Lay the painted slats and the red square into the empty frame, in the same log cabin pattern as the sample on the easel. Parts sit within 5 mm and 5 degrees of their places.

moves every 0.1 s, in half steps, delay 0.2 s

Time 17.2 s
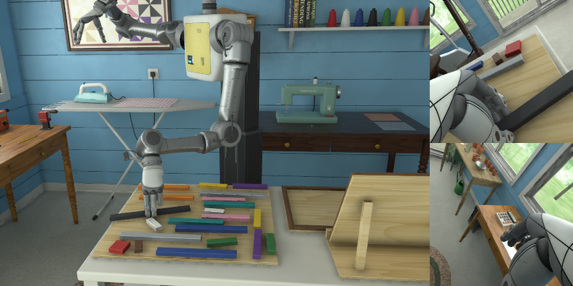C518 R357516680500600500416500446104t509490633i525612635m507613635r489613631e379502773 L445645515500600501479499598018t516467635i526433635m507433636r489455565e509605594

L538460506e525502496
L564472514504504501500e545508510
L587486519504506501500e567510520
L602496523504506501500e582508527
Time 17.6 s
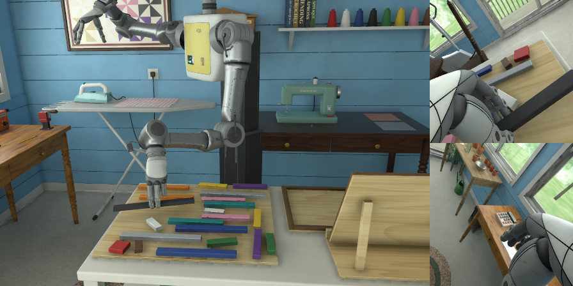C518 R357515680500600500416500446104t509490633i525612635m507613635r489613631e379502773 L452637516500600501481499598018t516467635i526433635m507433636r489455565e516606594

L609500523506506502500e586504531
L611502524507506500500e588500532
L611502524506506499500e588496535
L611504524506506499500e590490536
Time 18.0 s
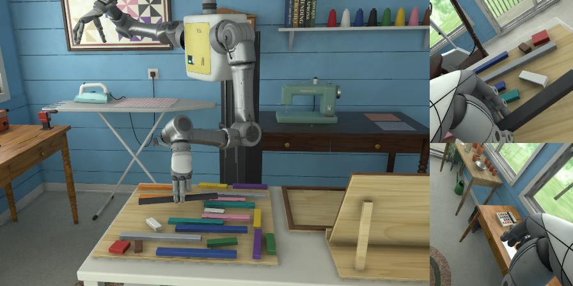C518 R357515680500600500416500446104t509490633i525612635m507613635r489613631e379502773 L474636521499600505486495599018t516467635i526433635m507433636r489455565e535607601

L611504524506506499500e589484538
L610502526506506502500e589480538
L611502524506504502500e589474541
L611502524506504499500e588468539
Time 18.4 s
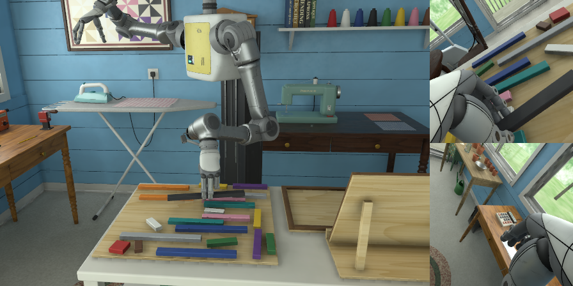C518 R357515680500600500416500446104t509490633i525612635m507613635r489613631e379502773 L497636527499600509490491599018t516467635i526433635m507433636r489455565e554604610

L610502526506506499500e587462541
L610504526506506499500e586458545
L611502524506506499500e583454546
L611502524506506499500e581448545
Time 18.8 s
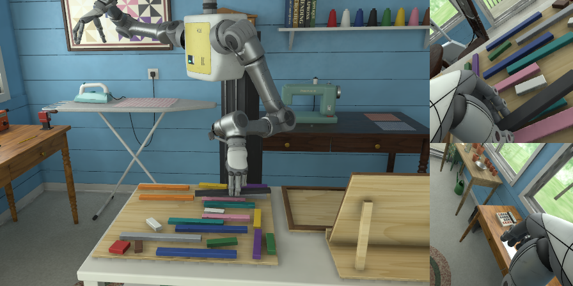C518 R357515680500600500416500446104t509490633i525612635m507613635r489613631e379502773 L520636532499599513494487599018t516467635i526433635m507433636r489455565e573597620

L610502526504506501500e579442545
L612502527504504501500
L613502525506504499500
L611502524506506499500
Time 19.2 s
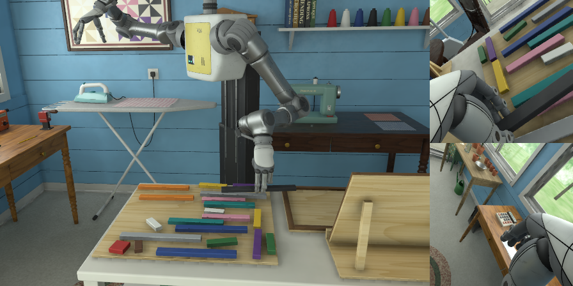C518 R357515680500600500416500446104t509490633i525612635m507613635r489613631e379502773 L542636538500599516498484599018t516467635i526433635m507433636r489455565e589585630

L610504526506506499500
L610508526504506501500
L610510526504506501500
L613514525506506499500e540434527
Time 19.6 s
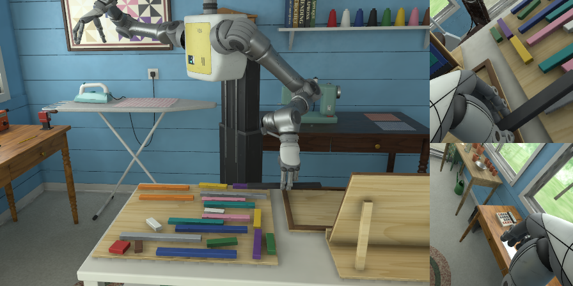C518 R357515680500600500416500446104t509490633i525612635m507613635r489613631e379502773 L565637543501598520503480598018t516467635i526433635m507433636r489455565e601571638

L610518526506504499500e516464532
L602518523506504499500e492498534
L587518519506506499500e480516530
L561514515e480520517
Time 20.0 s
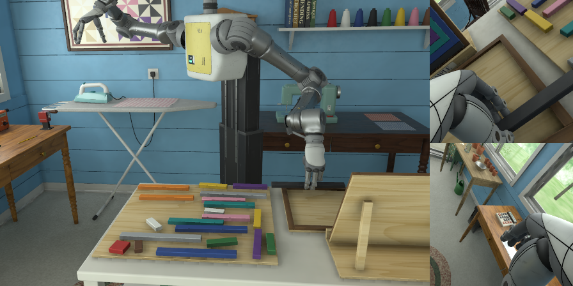C518 R357515680500600500416500446104t509490633i525612635m507613635r489613631e379502773 L588640549502597524506476597018t516467635i526433635m507433636r489455565e605563644

L537512510e485516511
L516508505e491510506
L504504501e499502502
Le503498500
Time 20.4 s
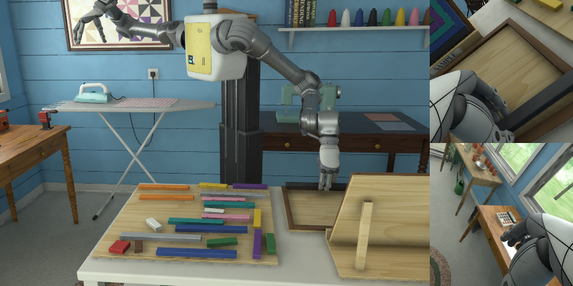C518 R357515680500600500416500446104t509490633i525612635m507613635r489613631e379502773 L597642551502597526508474596018t516467635i526433635m507433636r489455565e601567647

L500502500500502500500
hold
hold
L503502500
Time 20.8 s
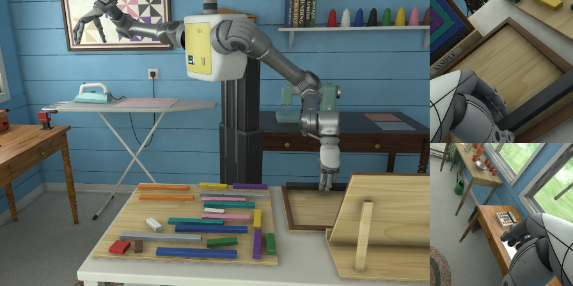C518 R357515680500600500416500446104t509490633i525612635m507613635r489613631e379502773 L597642551503597525509474596018t516467635i526433635m507433636r489455565e601567647

hold
L504504498500502503500e500500497
L507508498502504507500e499502494
L507512498501504508500e495508496
L506512499e490512500
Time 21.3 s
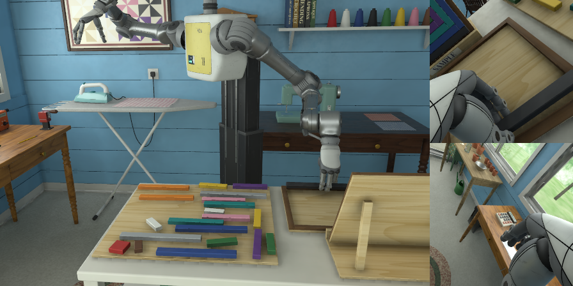C518 R357515680500600500416500446104t509490633i525612635m507613635r489613631e379502773 L597642551501597526511474596018t516467635i526433635m507433636r489455565e601567646

L504510501e492510501
L504508501
L504508501500500497500
L503508500499500494500
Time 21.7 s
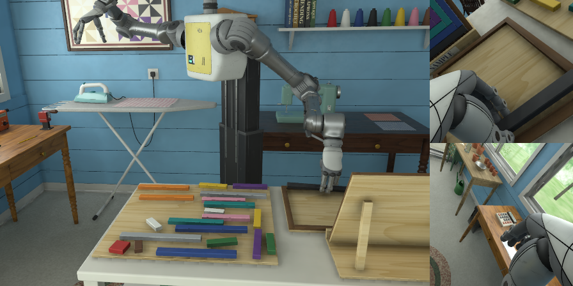C518 R357515680500600500416500446104t509490633i525612635m507613635r489613631e379502773 L598644551499596526513474596018t516467635i526433635m507433636r489455565e599570646

L500510500499500494500
L500510500499500494500
L500508500
hold
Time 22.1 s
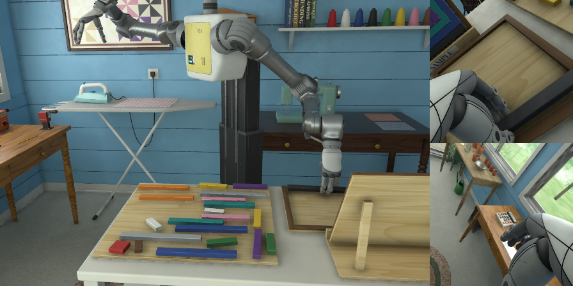C518 R357515680500600500416500446104t509490633i525612635m507613635r489613631e379502773 L598645551503597526512474596018t516467635i526433635m507433636r489455565e598571646

hold
L502502501i500501500
Lt501497499m500502499
L502502501t500501500i500500499m500499500
L500502503i500499500
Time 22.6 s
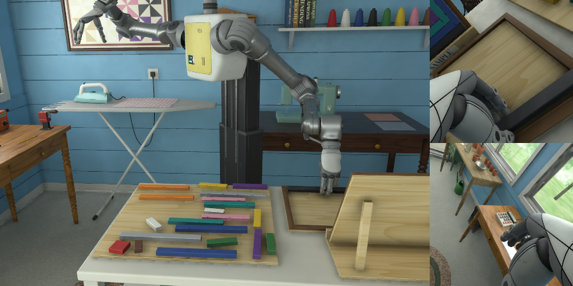C518 R357515680500600500416500446104t509490633i525612635m507613635r489613631e379502773 L598645551503597526511474596019t516467635i526432635m507433636r489455565e598571646

L502502504t500501500m500499500
L502502504t500501500i500499500m500499500
L503502510t500502500i500498500m500498500
L503502517t499504500i500495500m500494500r500501502
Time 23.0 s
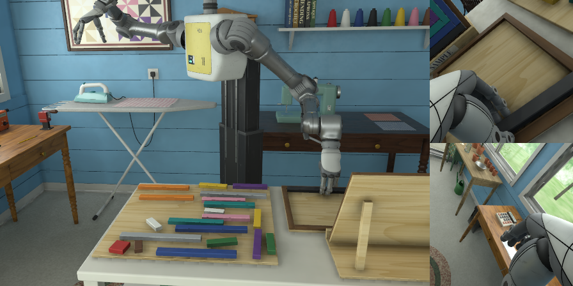C518 R357515680500600500416500446104t509490633i525612635m507613635r489613631e379502773 L598645551503597526511474596021t515469635i526431635m507432636r489455565e598571647

L503502517m500496499r500501504
L502502511t500501499r500501504
Lm500500499r500500503
L502504501i500501500r500500502
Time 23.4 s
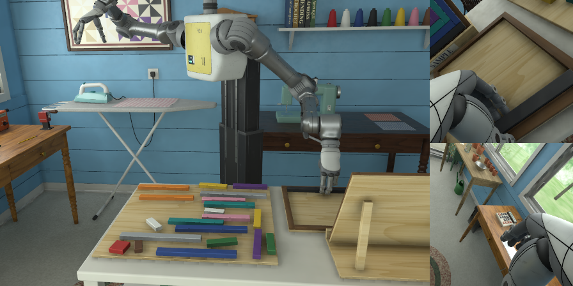C518 R357515680500600500416500446104t509490633i525612635m507613635r489613631e379502773 L599645554503597525511474596031t515473635i526425635m507426636r489456568e597570650

L501504496m500502499
L500502490
L501492491m500502500
L499478494
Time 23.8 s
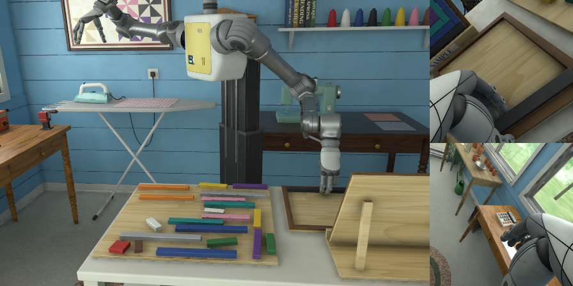C518 R357515680500600500416500446104t509490633i525612635m507613635r489613631e379502773 L599645554503597525511474596030t515472634i526426635m507426635r489456571e598570649

L488470499i500501500
L471470499497500500500
L445480497494500501500m500499500
L421490497492502501500
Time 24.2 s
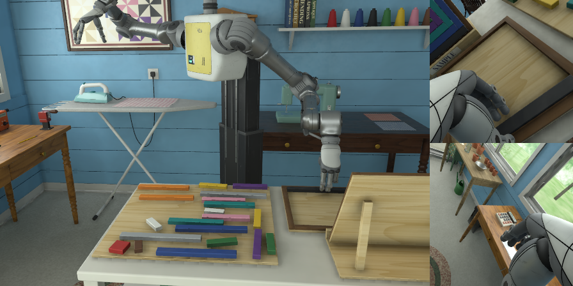C518 R357515680500600500416500446104t509490633i525612635m507613635r489613631e379502773 L597640553503597525511475596029t515472634i526427635m507427635r489456571e598569650

L402496495492502501500
L393500494492500501500
L390502491492500501500e438556507
L392504493490500503500
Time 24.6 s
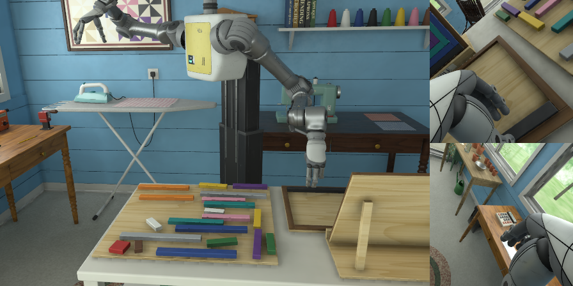C518 R357515680500600500416500446104t509490633i525612635m507613635r489613631e379502773 L579637552503598519512480597029t515472634i526427635m507426635r489456571e590577652

L392504493490502503500e451540499
L392504493492502501500e482520487
L392504493492500501500e503508475
L392506493490500503500e509506467
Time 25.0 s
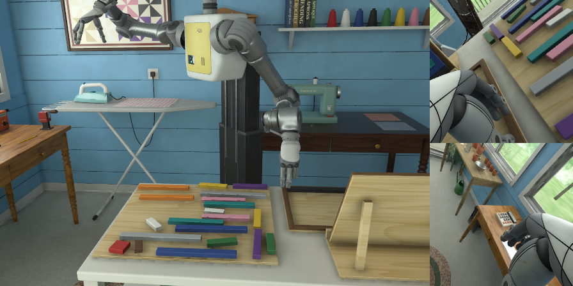C518 R357516680500600500416500446104t509490633i525612635m507613635r489613631e379502773 L556637550502599513513487598029t515472634i526427635m507426635r489456571e580586652

L393508494490502503500e508510459
L393508494490502503500e506514448
L398508494492502504500e506512440
L409508496492500504500e497514446
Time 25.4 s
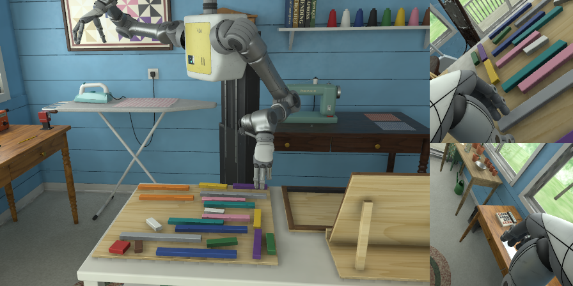C518 R357515680500600500416500446104t509490633i525612635m507613635r489613631e379502773 L533638548502600506513494599029t515472634i526427635m507426635r489456571e580588644

L435508497493500502500e497512456
L460506498e503506465
L484504498e508498476
hold
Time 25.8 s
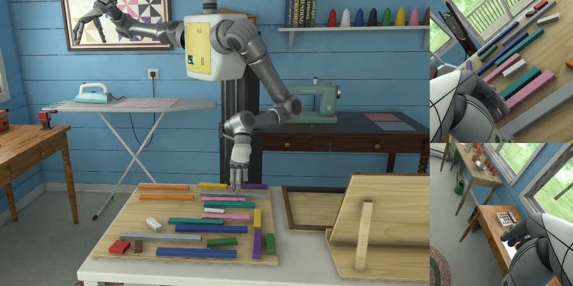C518 R357516680500600500416500446104t509490633i525612635m507613635r489613631e379502773 L516639547501600500513499599029t515472634i526427635m507426635r489456571e580591634

L503504500
hold
hold
hold
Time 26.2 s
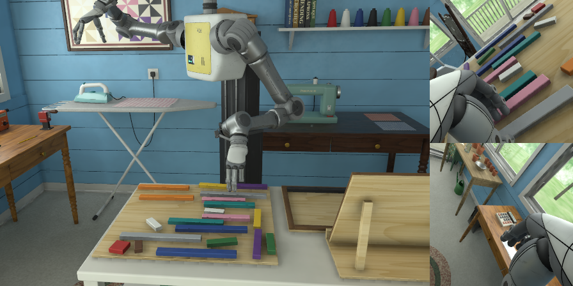C518 R357515680500600500416500446104t509490633i525612635m507613635r489613631e379502773 L514639547500600500513499599029t515472634i526427635m507426635r489456571e580591633

L503522500
L504540501499498502500
L504542501
L504530501
L503516500
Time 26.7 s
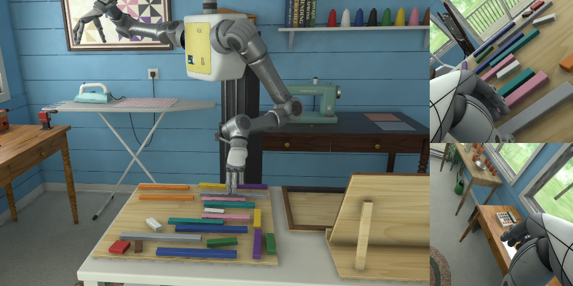C518 R357515680500600500416500446104t509490633i525612635m507613635r489613631e379502773 L514644547500600500513500599029t515472634i526427635m507426635r489456571e579591635

hold
Lm500499501
hold
Li500502500m500500501
